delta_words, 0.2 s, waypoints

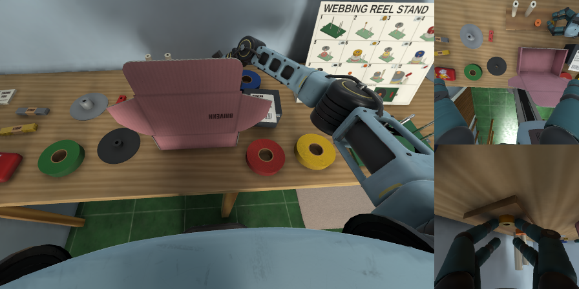R -44 465 565, -67 68 30, -42 0 -91, 23, tips 18 -19 131, 19 20 132, -19 18 131, -19 -19 131. L -261 124 358, 0 100 0, 100 0 9, 112, tips 19 94 113, 19 -95 113, -19 -95 113, -19 95 113. Base. Camera 1304, 0 87 49, 100 0 0

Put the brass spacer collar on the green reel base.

R down 1 close 2t500501500i500499500m500495500r500505500 L right 0 tipaway 0t500500500i500500500m500500500r500499500 B500500500
